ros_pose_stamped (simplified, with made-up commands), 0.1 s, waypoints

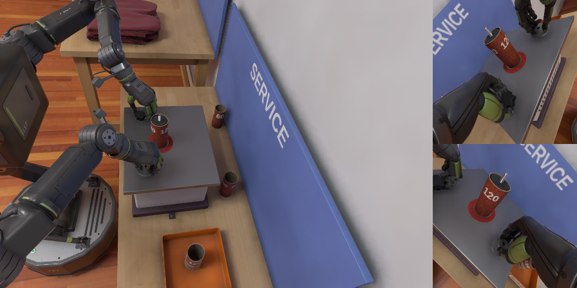R 448 -155 252, 0 1 -100, 94 34 1, 17, tips 15 31 124, 21 63 126, 3 63 125, -13 57 122, -28 59 109. L 423 72 237, -1 1 -100, -88 48 1, 29, tips 15 -22 125, 21 -68 126, 4 -64 126, -13 -59 122, -27 -61 110. Base. Camera 506 -619 957, 19 60 -77, 98 -11 16
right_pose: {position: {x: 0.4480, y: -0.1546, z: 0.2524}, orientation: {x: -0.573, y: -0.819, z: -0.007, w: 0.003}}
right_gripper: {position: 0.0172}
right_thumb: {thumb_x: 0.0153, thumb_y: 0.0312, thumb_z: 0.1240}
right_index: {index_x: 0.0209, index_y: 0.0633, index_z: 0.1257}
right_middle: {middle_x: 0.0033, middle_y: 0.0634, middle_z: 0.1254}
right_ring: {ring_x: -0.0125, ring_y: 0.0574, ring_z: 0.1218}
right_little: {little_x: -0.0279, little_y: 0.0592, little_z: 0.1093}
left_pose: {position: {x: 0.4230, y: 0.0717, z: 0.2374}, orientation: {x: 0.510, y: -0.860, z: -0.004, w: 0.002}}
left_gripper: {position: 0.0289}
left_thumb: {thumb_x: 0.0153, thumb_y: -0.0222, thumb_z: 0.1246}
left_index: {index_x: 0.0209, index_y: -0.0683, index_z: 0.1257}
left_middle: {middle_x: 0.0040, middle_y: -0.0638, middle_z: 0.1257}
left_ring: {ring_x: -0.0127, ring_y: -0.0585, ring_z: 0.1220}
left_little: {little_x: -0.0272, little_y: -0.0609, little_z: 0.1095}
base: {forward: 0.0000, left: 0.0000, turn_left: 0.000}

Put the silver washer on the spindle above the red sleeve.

right_pose: {position: {x: 0.4562, y: -0.1398, z: 0.2893}, orientation: {x: -0.576, y: -0.817, z: -0.008, w: -0.003}}
right_gripper: {position: 0.0028}
right_thumb: {thumb_x: 0.0163, thumb_y: 0.0476, thumb_z: 0.1191}
right_index: {index_x: 0.0202, index_y: 0.0528, index_z: 0.1226}
right_middle: {middle_x: 0.0043, middle_y: 0.0575, middle_z: 0.1234}
right_ring: {ring_x: -0.0126, ring_y: 0.0573, ring_z: 0.1219}
left_pose: {position: {x: 0.4222, y: 0.0730, z: 0.2378}, orientation: {x: 0.504, y: -0.864, z: -0.007, w: 0.000}}
left_gripper: {position: 0.0149}
left_thumb: {thumb_x: 0.0153, thumb_y: -0.0352, thumb_z: 0.1216}
left_index: {index_x: 0.0204, index_y: -0.0578, index_z: 0.1230}
left_middle: {middle_x: 0.0043, middle_y: -0.0603, middle_z: 0.1240}
left_little: {little_x: -0.0271, little_y: -0.0608, little_z: 0.1096}
base: {forward: 0.0002, left: 0.0001, turn_left: 0.001}
